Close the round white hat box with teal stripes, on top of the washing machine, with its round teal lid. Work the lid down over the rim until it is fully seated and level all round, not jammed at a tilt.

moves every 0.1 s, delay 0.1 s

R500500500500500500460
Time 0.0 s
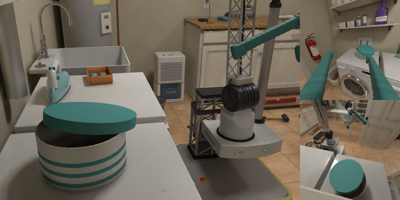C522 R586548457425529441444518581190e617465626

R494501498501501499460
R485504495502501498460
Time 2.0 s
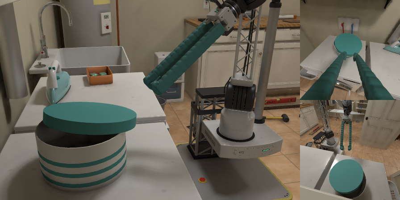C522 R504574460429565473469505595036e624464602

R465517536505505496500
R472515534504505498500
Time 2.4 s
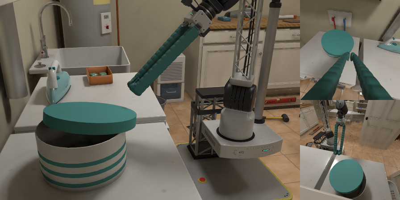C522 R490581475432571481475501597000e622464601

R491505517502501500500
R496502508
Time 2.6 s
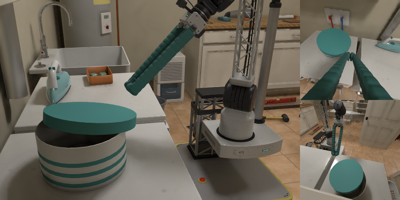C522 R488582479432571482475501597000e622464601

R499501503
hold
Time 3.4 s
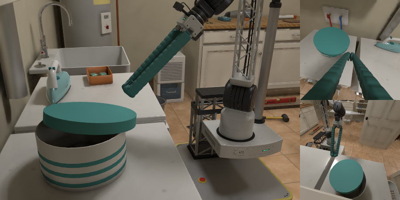C522 R485586480432571483476500597000e620464599

R486521497
R485522496
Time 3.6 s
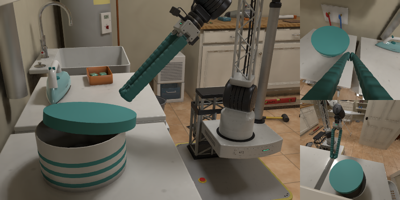C522 R483589479432571483476500597000e619464597

R485519494500501501500
R487515492
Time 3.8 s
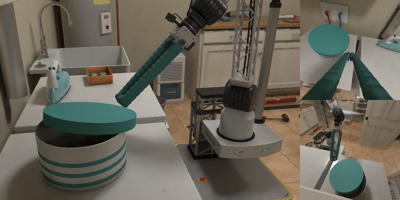C522 R480594478432571483476500597000e617465594

R491509492
R494504492
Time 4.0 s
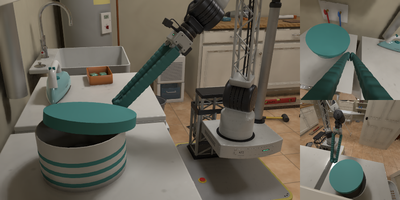C522 R476597476431571484477499597000e613465589

R495500489
R496497488
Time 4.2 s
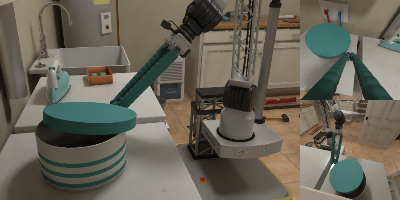C522 R476598475431571484477499597000e613465588

R496495487
R496495487
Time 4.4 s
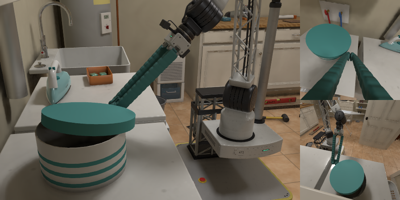C522 R475596471431571484477499597000e611466585

R496495487
R496495487
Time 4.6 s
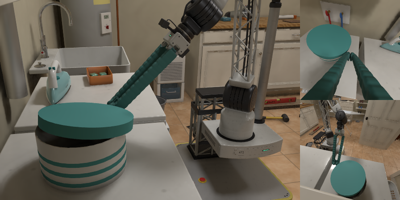C522 R474595469431571484477499597000e610466583

R496495487
R496496488
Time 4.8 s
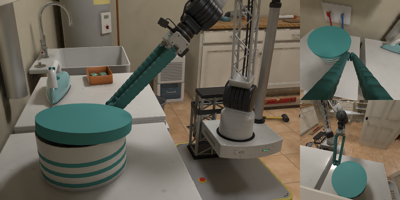C522 R473595466431571484477499597000e609466582

R497497490
R497497492
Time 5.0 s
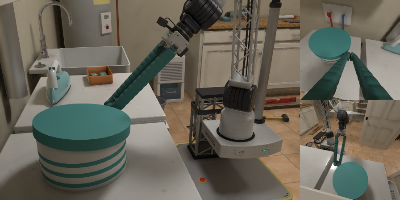C522 R472594464431571484477499597000e608467580

hold
hold
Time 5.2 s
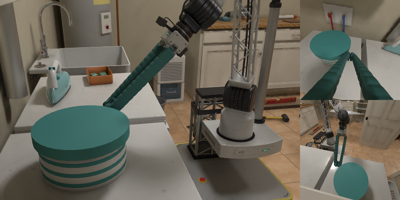C522 R472593463431571484477499597000e608467579

hold
R501493501
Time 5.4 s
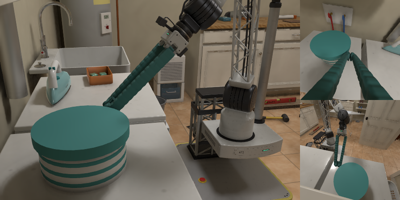C522 R472593463431571484477499597000e608467579

R501486502
R500477500
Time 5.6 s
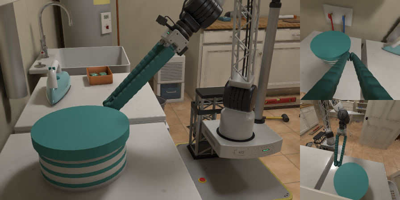C522 R472590463431570484477500597000e609467580

R497474494
R491474480
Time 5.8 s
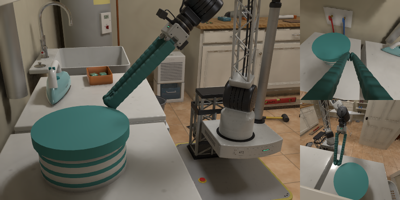C522 R472586463431570484476500597000e609467581

R486479466
R482487458
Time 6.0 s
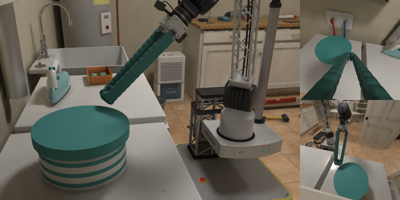C522 R469580455432571484477499597000e606468576

R481491455
R480497454
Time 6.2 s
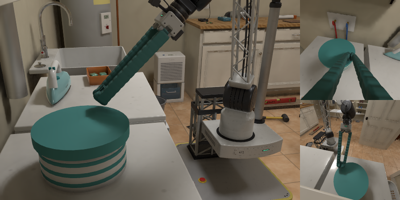C522 R466578448432571484477499597000e604469572

R481501456
R483504462
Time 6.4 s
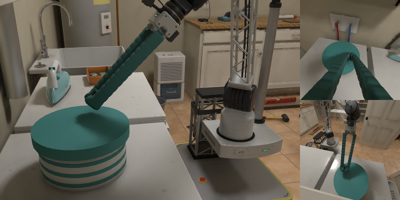C522 R462578439432572485477499597000e599471564

R486505469
R490505477
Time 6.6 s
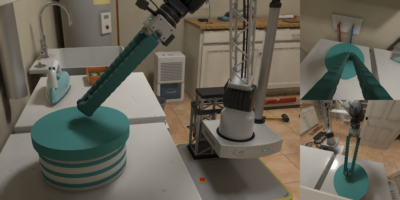C522 R457580430432572485477499597000e594475553

R493506483
R496508491
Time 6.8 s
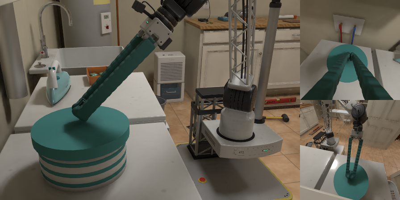C522 R456581426431571485477499597000e592477550

R499509497
R500508501
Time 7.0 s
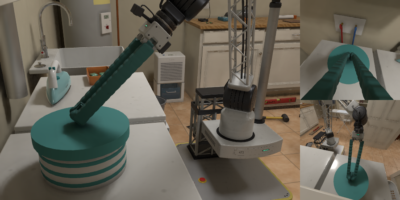C522 R455582425431571484477499597000e591477549

R500506501
R500505500
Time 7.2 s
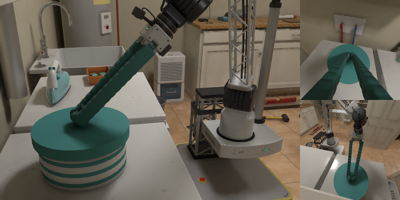C522 R455583425431570483477500597000e592477550

hold
hold
R501498501500500499540
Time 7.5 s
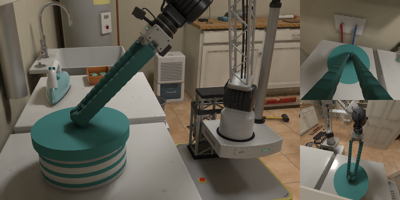C522 R455583425431570483477500597000e592477550

R502490503500500499540
R506479507500500500540
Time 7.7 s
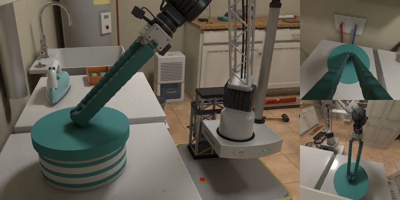C522 R456583425431571484477500597000e592477550

R510471511500500500540
R515468517500500500540
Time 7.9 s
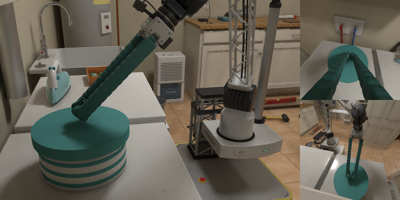C522 R457578427431571483476500597009e593476552

R519467521500500500540
R523468526500500500540
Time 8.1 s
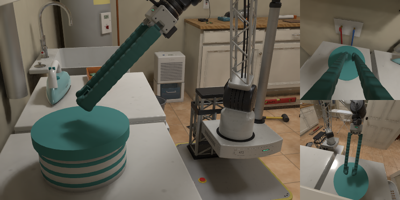C522 R461571431431570483476500597027e596474556

R525471528500500500540
R526475529501500500540
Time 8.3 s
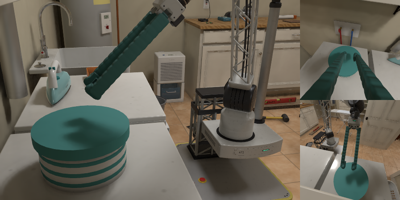C522 R467563438431570482476501597049e603470567

R527477530501501499540
R524481528501501499540
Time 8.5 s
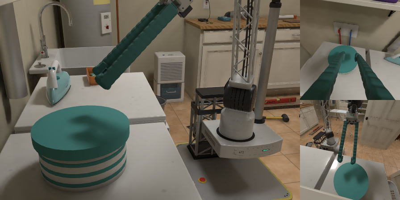C522 R471559442430570482476500597062e605469571

R521484524501500499540
R516489518501500499540
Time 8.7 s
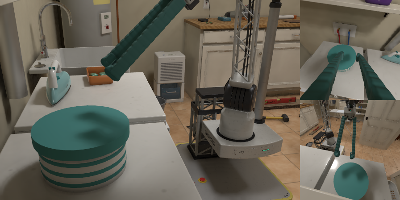C522 R478554449430570482476500597084e611466580

R512493513501501499540
R506497507501501499540
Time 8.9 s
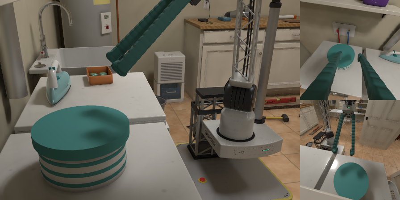C522 R480553452431570483476500597102e613466584

R502498502500501499540
R500500500500500499540
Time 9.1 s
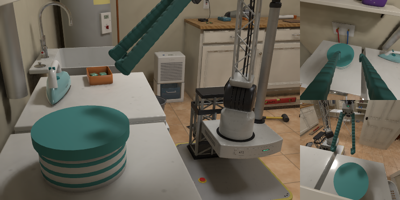C522 R481552453431570483476500597116e614466584

R500500500500500500540
R500500500500500500540
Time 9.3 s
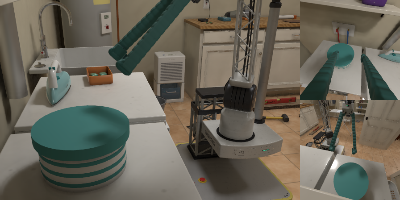C522 R481552453431570483476500597138e613466584

R500500500500500500540
R500500500500500500540
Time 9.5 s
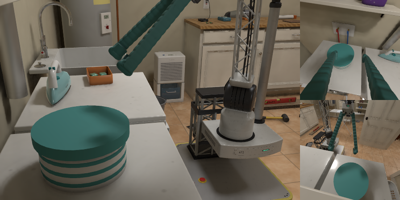C522 R481552453431570483476500597156e613466584

R500500500500500500534
hold
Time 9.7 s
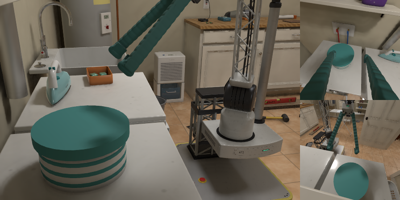C522 R481552453431570483476500597174e614466584

hold
hold
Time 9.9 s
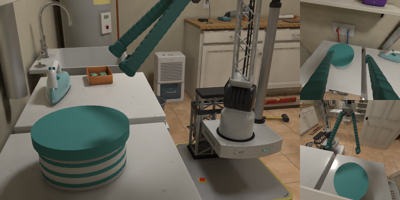C522 R481552453431570483476500597190e613466584

hold
hold
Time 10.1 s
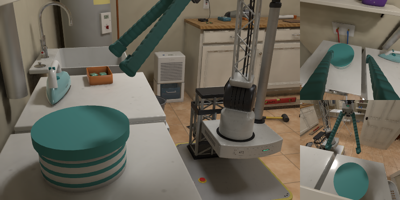C522 R481552453431570483476500597190e613466584

hold
hold
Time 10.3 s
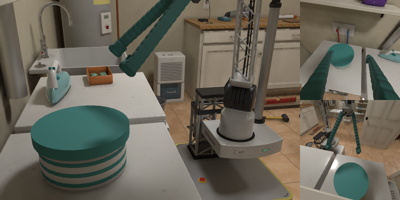C522 R481552453431570483476500597190e613466584

hold
hold
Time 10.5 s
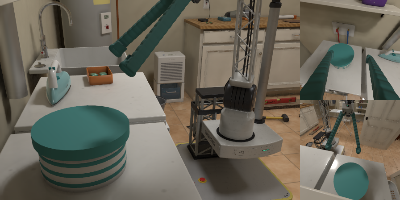C522 R481552453431570483476500597190e613466584

hold
hold
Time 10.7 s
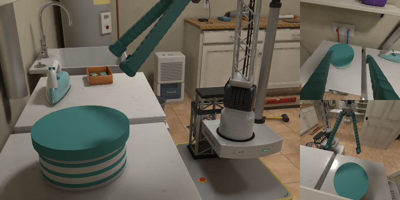C522 R481552453431570483476500597190e613466584

done
